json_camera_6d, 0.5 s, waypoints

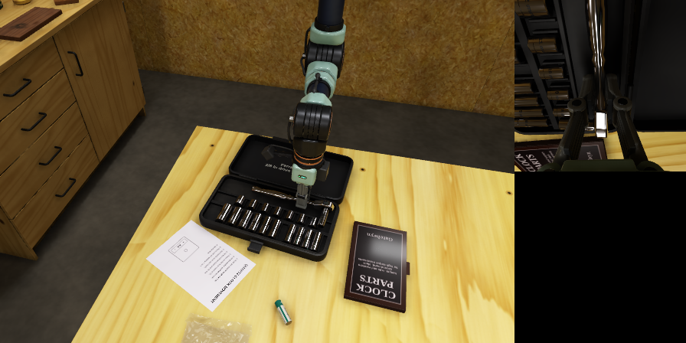R 110 68 958, 0 72 69, 36 -64 68, 10. Base. Camera 1657, 0 -72 -69
{"arm": {"position": [0.110, 0.068, 0.958], "rotation": [-0.933, -0.251, 0.257, 0.359, -0.643, 0.676], "gripper": 0.010}, "base": [0.000, 0.000, 0.000]}

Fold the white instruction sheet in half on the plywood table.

{"arm": {"position": [0.110, 0.062, 0.953], "rotation": [-0.933, -0.251, 0.257, 0.359, -0.643, 0.676], "gripper": 0.020}, "base": [0.000, 0.000, 0.000]}
